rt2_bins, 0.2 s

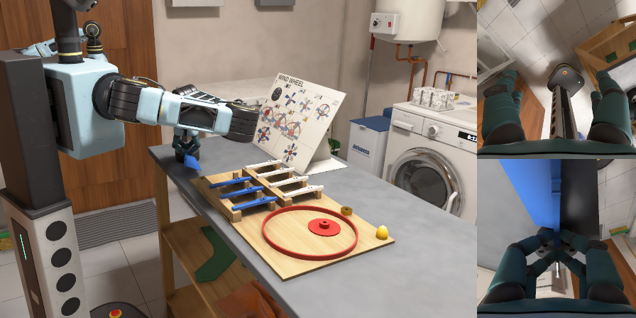R 400 -50 53, 22 28 -93, -72 70 4, 5, tips 18 -10 130, 19 11 130, -19 7 129, -19 -3 129. L 349 402 215, 0 0 -100, 57 -82 0, 112, tips 19 66 131, 19 -66 131, -19 -66 131, -19 66 131. Base. Camera -475 -1073 553, 69 62 -37, 67 -75 0

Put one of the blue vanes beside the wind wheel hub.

0 128 128 128 128 128 128 250 128 108 139 128 160 152 128 156 149 128 102 150 128 128 128 128 128 128 0 128 128 128 128 128 128 128 128 128 128 128 128 128 128 128
